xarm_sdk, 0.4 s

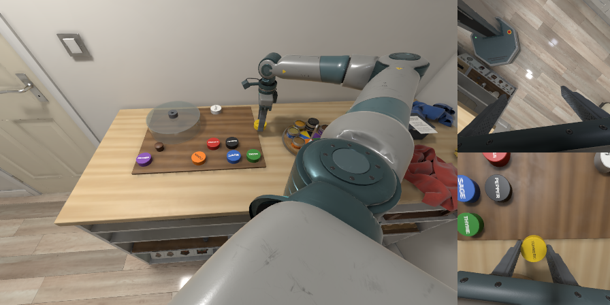R 390 -640 54, 0 0 -100, 56 -83 0, 56. L 379 423 272, 0 0 -100, 0 100 0, 128. Base. Head -51 49. Camera 103 -61 573, 42 -51 -75, -77 -64 0
right.set_servo_cartesian([390.5, -640.5, 54.3, -180.0, 0.0, 34.0])
right.set_gripper_position(375)
left.set_servo_cartesian([378.6, 422.5, 272.4, -180.0, -0.1, -179.9])
left.set_gripper_position(850)
base.move(0.0, 0.0, 0.0)
head.move(-50.5, 48.6)

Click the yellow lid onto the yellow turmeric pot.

right.set_servo_cartesian([304.6, -719.9, 81.6, -179.9, 0.2, 46.9])
right.set_gripper_position(308)
left.set_servo_cartesian([378.7, 422.5, 272.5, -180.0, 0.0, -179.9])
